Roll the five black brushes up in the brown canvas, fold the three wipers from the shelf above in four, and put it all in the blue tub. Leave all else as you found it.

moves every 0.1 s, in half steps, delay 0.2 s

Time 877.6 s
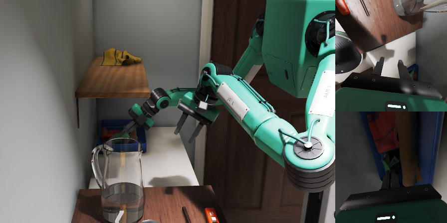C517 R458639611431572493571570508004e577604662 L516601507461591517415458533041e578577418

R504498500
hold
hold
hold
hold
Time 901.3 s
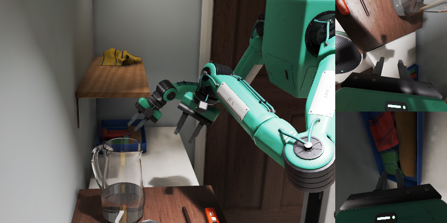C517 R466632611434574494574567508025e580603666 L516601507461591517415458533041e578577418

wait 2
R510490497500500502505
R521482492498500504512
R530474487497500506500
R538466482497502508503
R549456478497502508500
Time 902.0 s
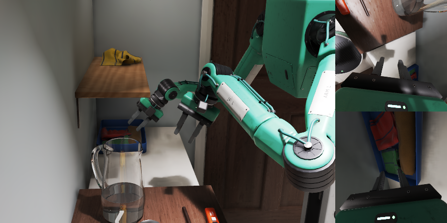C517 R468630611433574493573568507037e581603666 L516601507461591517415458533041e578577418

R557450475497502508500
R562450473495504505500
R562452471494506503500e528516485
R562454471492508499500e525518479
R562458471492508497500
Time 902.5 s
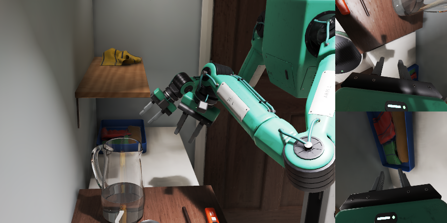C517 R482618605428569492569572503040e590604667 L516601507461591517415458533041e578577418

R556462472492508497500
R547470479493506495500
R536476484495506495500
R525484489496504498500
R513492493
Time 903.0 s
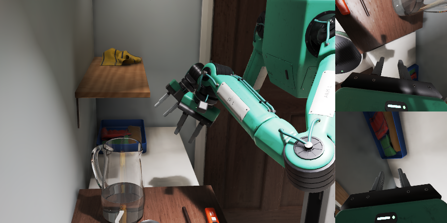C517 R497608597429570492570571493040e595608662 L516601507461591517415458533041e578577418

hold
hold
hold
R502496500 L502496500
R502488500e500492496 L502488500e500492500
R502478500e500480496 L502478500e500480500
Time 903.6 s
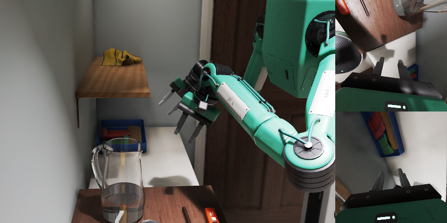C517 R500606596430571492571570490040e595609660 L516601507461591517415458533041e578577418

R502468500e500468498 L502468500e500468500
R502460500e498462500 L502460500e500462500
R502450502e494458499 L502450500e496456502
R502446500e490458499 L502446500e494456501
R502452500e494460499 L502452502e496458502
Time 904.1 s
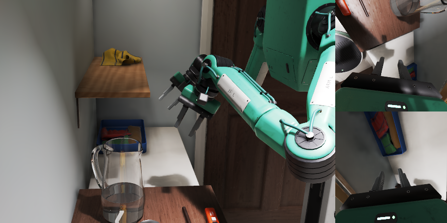C517 R500599596429570492571570490040e595603660 L516594507461591517415458533041e577571418

R502458500e498460498 L502458500e500460500
R502460500e500460498 L502460500e500460500
R504458500e498458500 L502458500e500458500
R504460500e500460500 L502460500e500460500
R502460500e498460500 L502458500e500460500
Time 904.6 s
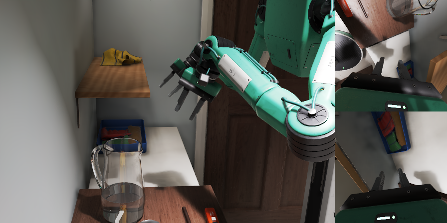C517 R500586596429570492571570490040e594592659 L516581507461591517415458533041e577559419

R502456500e496460500 L502456500e500460500
R502458500e498460500 L502458500e500460500
R502460500e498460498 L504460500e500460500
R502458500e498460498 L504460500e500460500
R502458502e498460500 L502458500e500460500
